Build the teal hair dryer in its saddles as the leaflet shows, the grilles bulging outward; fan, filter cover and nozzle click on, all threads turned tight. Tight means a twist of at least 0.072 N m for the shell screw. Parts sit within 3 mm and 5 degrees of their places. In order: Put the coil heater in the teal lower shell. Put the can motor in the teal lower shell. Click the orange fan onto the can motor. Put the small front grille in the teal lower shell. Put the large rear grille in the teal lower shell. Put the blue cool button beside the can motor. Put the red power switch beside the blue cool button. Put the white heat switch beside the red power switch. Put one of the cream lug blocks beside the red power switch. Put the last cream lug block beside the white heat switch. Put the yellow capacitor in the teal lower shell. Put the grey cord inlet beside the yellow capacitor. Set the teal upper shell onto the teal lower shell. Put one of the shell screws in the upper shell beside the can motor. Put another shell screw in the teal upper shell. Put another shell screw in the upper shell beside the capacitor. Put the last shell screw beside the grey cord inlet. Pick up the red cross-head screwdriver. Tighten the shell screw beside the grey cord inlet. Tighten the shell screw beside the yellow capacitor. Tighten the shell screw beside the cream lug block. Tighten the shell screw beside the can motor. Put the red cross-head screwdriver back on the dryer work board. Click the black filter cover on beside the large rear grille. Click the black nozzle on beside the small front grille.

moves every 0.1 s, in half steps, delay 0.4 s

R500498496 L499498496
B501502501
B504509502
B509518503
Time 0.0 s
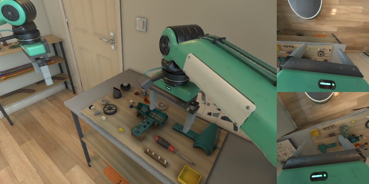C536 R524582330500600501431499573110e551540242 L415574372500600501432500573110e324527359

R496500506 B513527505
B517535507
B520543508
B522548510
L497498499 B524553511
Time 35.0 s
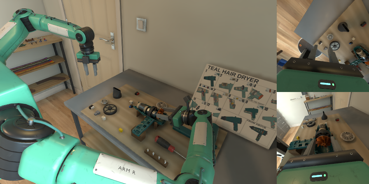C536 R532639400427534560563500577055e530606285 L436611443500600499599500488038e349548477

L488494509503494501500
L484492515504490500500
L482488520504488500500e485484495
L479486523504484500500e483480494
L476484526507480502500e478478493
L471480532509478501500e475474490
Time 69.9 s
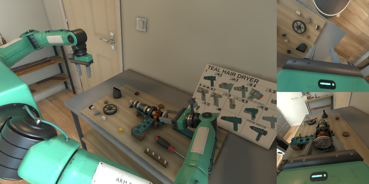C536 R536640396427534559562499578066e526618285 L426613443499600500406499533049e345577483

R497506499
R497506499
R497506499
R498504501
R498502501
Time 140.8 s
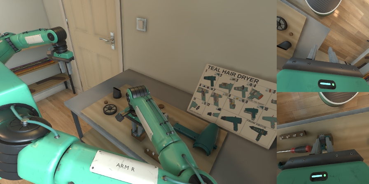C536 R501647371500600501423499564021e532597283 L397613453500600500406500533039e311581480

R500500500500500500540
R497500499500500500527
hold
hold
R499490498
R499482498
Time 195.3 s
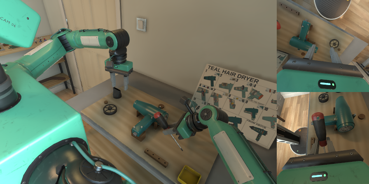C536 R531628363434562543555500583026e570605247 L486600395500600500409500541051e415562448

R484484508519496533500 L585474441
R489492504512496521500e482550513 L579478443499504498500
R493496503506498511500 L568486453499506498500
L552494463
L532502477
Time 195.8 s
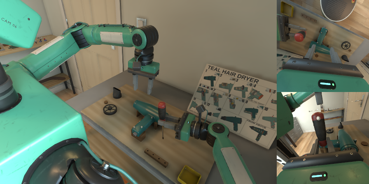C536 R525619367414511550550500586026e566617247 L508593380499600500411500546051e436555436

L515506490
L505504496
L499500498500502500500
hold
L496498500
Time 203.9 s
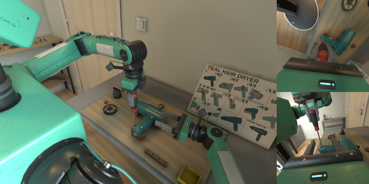C536 R524618368413500549549500587056e564623249 L497604375500600501560499580029e433565440

R496498500 L496506501498612501500
L496506501498614501500e503520501
L496504501498614501500e494494502
L498504501498612501500e496494501
L498504501500612500500
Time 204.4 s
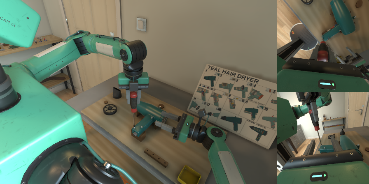C536 R524618368413500549549500587056e564623249 L497604375500600502600500496029e433565440

L500504500500612500500
L500504500501612502500e500496500
L500504500500606500500e497484499
L498504501500566500500
hold
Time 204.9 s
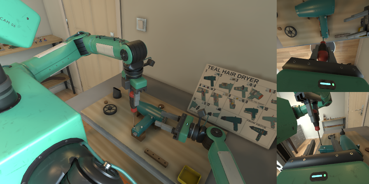C536 R524618368413500549549500587056e564623249 L497604376501600502544501410029e433566440

hold
hold
L498498501500500500500
L498492501500492500500
L496488501500452500500e494480500
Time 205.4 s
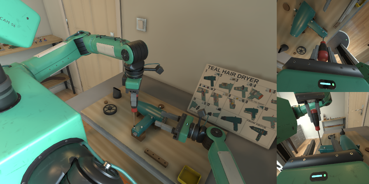C536 R524618368413500549549500587056e564623249 L498604376500600501485501401029e433565440

L494490500500410500500e493472498
L494494500500392500500e493476498
L494496500500388500500
L494498500500388500500e493476498
L495498498500390500500
L495498498500388500500e492472496
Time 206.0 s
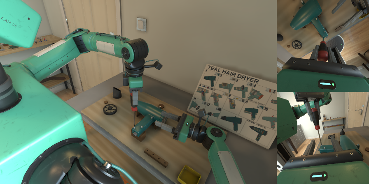C536 R524618368413500549549500587056e564623249 L498603376500600501531501405029e432561440

L495498498500388500500
L495498498501388502500e493470494
L497498497498388501500
L497498497500388500500e493468492
L497498497500388500500
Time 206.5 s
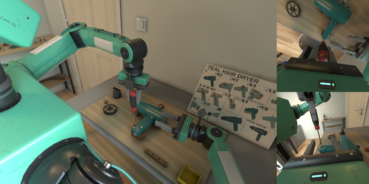C536 R524618368413500549549500587056e564623249 L497603376500600501596500472029e430555439

L499496496500390500500e493462488
L499498496500390500500
L499498498500388500500
L499498498500388500500e494464485
L499496498500388500500
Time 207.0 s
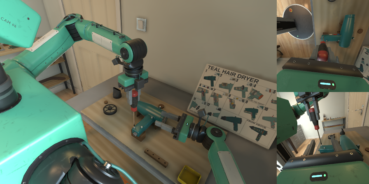C536 R524618368413500549549500587056e564623249 L497603375500600501570499571029e428546437

L500496500499388498500e492460479
L500498500499388498500
L498498501500388500500e495458474
L499498503498388501500
L501496502500396500500e496460472
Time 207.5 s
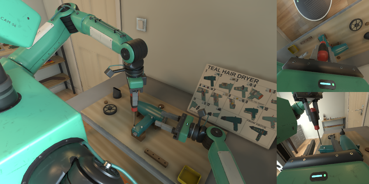C536 R524618368413500549549500587056e564623249 L498603374500600501461499592029e426532431

L500496500500436500500
hold
hold
hold
L496506500
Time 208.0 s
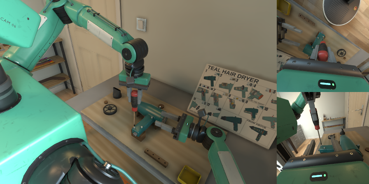C536 R524618368413500549549500587056e564623249 L498603375500600501402500522029e424523425

L493512498500510500500
L493508498500550500500
L495502498499592498500e506538528
L493500498500608500500
L493502498500612500500
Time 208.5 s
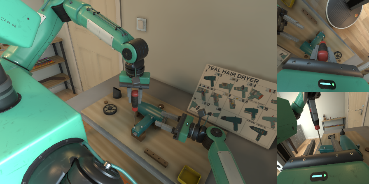C536 R524618368413500549549500587056e564623249 L498604375500600501401500513029e424522425

L493502498500612500500e507548525
L493502498500612500500
L494502500500612500500e508544521
L492502501498612501500
L493502503498612501500e506542517
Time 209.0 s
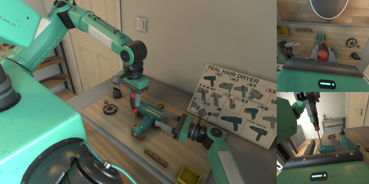C536 R524618368413500549549500587056e564623249 L497605375501600501449500586029e426534432

L494502502501612502500e509540514
L494502502501612502500
L494502502501612502500e509540512
L494502502501612502500
L495502504501612502500e507534508
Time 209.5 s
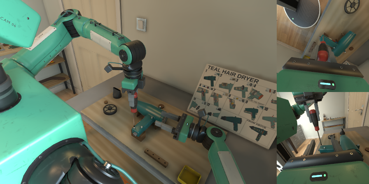C536 R524618368413500549549500587056e564623249 L497605375501600500542499591029e427543437

L497502503501612502500
L497502503501610502500
L497502503501610502500e510528503
L499502503503612501500
L498502501503612501500
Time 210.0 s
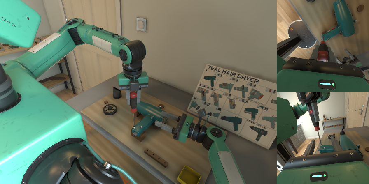C536 R524618368413500549549500587056e564623249 L497605376501600500600499495029e429554440

L498502501503612501500e511526500
L498502501503612501500
L500500500503604501500
L498496501503564501500e507508497
L496490501503514501500
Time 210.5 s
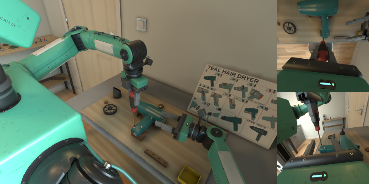C536 R524618368413500549549500587056e564623249 L497605376501600500544500410029e431562441

L494488502502456499500
L494490500500410500500e495476498
L494494500498392501500e489472500
L494496500500390500500
L493498498501388502500
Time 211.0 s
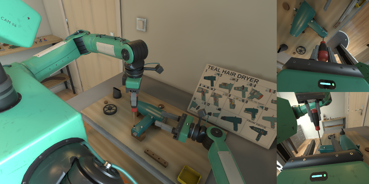C536 R524618368413500549549500587056e564623249 L498604376500600501487501401029e432564440

L494498496500388500500e494472496
L495498498500388500500
L495496498500388500500e492470495
L494498496500388500500
L496498495500388500500e493466492
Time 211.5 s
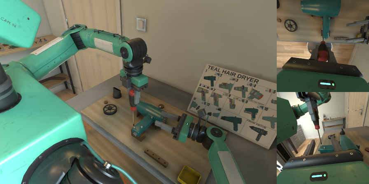C536 R524618368413500549549500587056e564623249 L497603376500600501582501442029e430556440

L497498497498388501500
L497498497498388501500e494468489
L499498496500388500500
L499496496500388500500e496464484
L499498496500388500500
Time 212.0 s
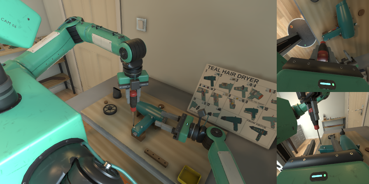C536 R524618368413500549549500587056e564623249 L496603375500600501594500535029e428548438

L499498498500388500500e497462482
L501498497498388501500
L502496499500390500500e496460478
L501498502500390500500
L500496500500388500500e494456472
